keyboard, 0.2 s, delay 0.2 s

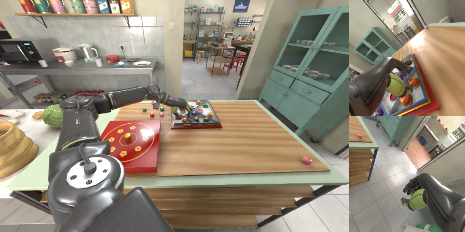R 504 248 -217, 0 100 0, 87 0 50, 15, tips 15 32 125, 21 62 125, 4 62 125, -12 62 122, -27 64 109. L 54 408 533, 34 94 3, -94 34 -4, 33, tips 16 -23 124, 24 -71 126, 7 -70 125, -10 -41 60, -22 -41 54. Base. Head 46 37. Camera 477, 0 60 80, 100 0 0

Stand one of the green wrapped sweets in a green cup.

R> x1 L> r13 x1 index 0 1 0 ring 0 0 2 little 0 1 2
